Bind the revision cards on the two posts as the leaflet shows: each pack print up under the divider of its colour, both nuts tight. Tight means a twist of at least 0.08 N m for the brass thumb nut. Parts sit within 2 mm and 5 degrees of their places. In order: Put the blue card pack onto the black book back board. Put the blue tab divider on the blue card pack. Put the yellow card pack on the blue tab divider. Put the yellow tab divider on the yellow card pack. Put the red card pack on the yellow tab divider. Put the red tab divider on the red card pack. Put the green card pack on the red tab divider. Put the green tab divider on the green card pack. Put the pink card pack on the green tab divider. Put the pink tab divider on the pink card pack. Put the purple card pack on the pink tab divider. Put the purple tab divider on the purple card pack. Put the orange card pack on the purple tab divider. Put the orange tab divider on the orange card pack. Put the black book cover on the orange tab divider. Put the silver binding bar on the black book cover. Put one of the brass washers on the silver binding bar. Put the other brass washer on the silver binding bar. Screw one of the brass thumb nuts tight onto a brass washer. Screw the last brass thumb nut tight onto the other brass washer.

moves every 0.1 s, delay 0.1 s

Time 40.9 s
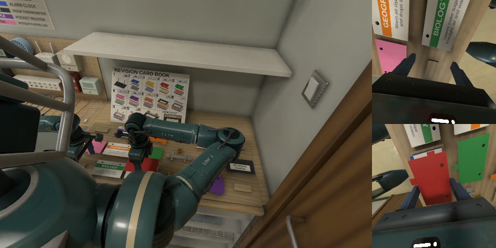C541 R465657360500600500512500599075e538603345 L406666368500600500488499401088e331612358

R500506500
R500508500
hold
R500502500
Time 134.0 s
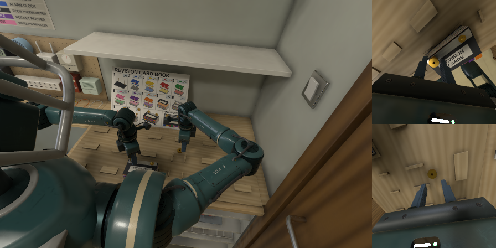C541 R508666394500600500511500599036e550604333 L455660368500600499566499425032e379607372

L500500499500442500500
L500500500500443500500
L500500500500443500500
L500500500500443500500
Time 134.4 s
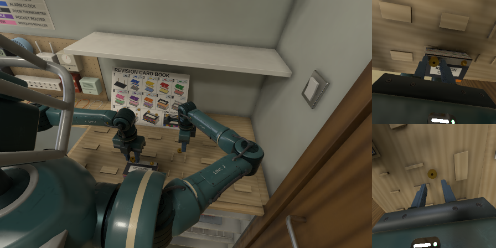C541 R508666394500600500511500599036e550604333 L455660368500600499600500499032e379609372

L500500500500443500500
L500500500500446501500
L500500500499465501500
hold
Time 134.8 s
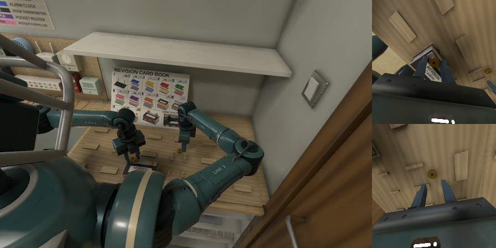C541 R508666394500600500511500599036e550604333 L455660368500600500571501570032e380611372

L500500500500498500500
L500500500500500500487
hold
hold
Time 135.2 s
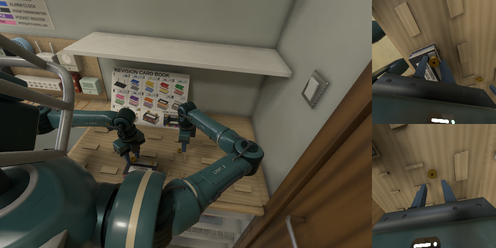C541 R508666394500600500511500599036e550604333 L455660368500600499568501573025e380611372

hold
L500500500500504500500
L500500500500524499493
L500500500500545499504
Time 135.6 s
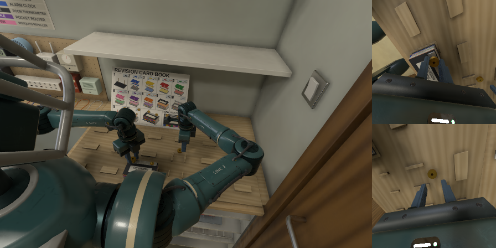C541 R508666394500600500511500599036e550604333 L455660368500600499572501569024e380611372

L500500500501555500500
L500500500501557500500
L500500500501557500500
L500500500500557499500
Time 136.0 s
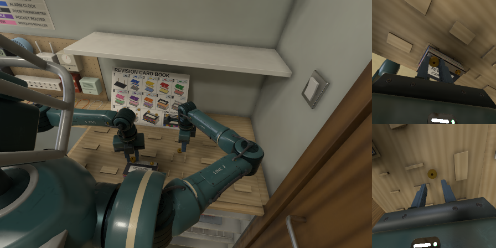C541 R508666394500600500511500599036e550604333 L455660368500600500600500497024e380608372

L500500500500557500500
L500500500500557500500
L500500500500557500500
L500500500500557499500
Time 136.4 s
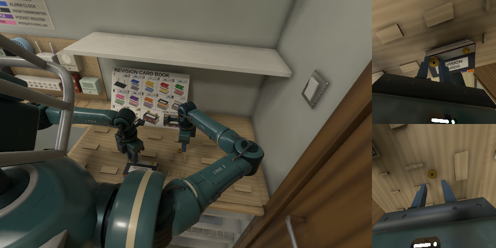C541 R508666394500600500511500599036e550604333 L455660368500600499565500424024e380606373

L501500500500558499500
L501500500500558500500
L501500500500558500500
L500500500500557500500
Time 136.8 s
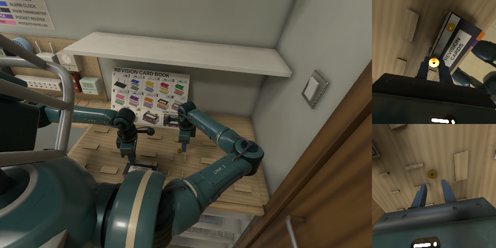C541 R508666394500600500511500599036e550604333 L455660368499600499487499401024e380604373

L500500500500557499500
L500500500500557499500
L500501500500558500500
L500501500501558500500
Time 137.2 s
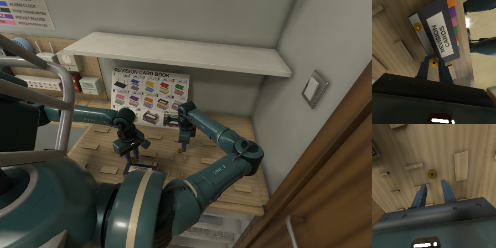C541 R508666394500600500511500599036e550604333 L455660368500600499418500443024e380602373

L500501500501557500500
L500501500500557500500
L500501500500558500500
L500501500500558500500
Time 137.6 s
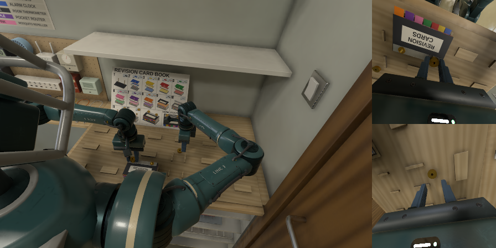C541 R508666394500600500511500599036e550604333 L455660368500600500403500523024e380601373

L500501500500557500500
L500501500500557500500
L501501500500558500500
L501501500500554500500
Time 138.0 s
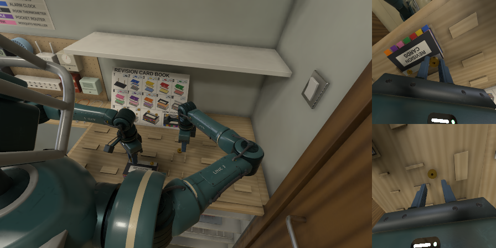C541 R508666394500600500511500599036e550604333 L455660368500600500452500588024e380600373

L501501500500535499500
hold
L501500500500502500500
hold
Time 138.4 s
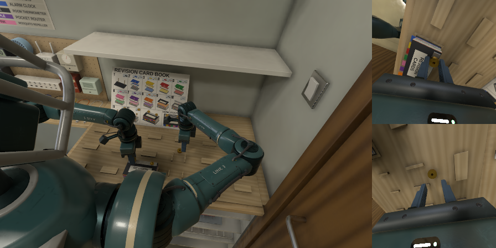C541 R508666394500600500511500599036e550604333 L455660368500600500491500600024e380600373

hold
L500500500500500499510
L500500500500500500508
L500500500
